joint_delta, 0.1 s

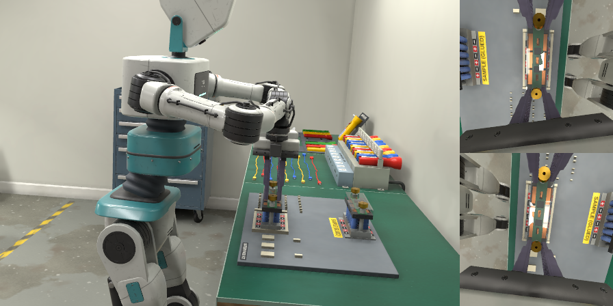R joints 81 30 -85 113 83 -93 -10, 387 -85 120, 0 0 -100, 100 3 0, 25. L joints 82 30 -86 115 83 -92 10, 373 81 120, 0 0 -100, -97 -26 0, 26. Torso joints 382. Base. Camera 495 -1704 554, -14 97 -19, 99 16 5

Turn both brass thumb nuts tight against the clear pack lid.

R495501505501497496754493 L506500493499504506240474 B500500500
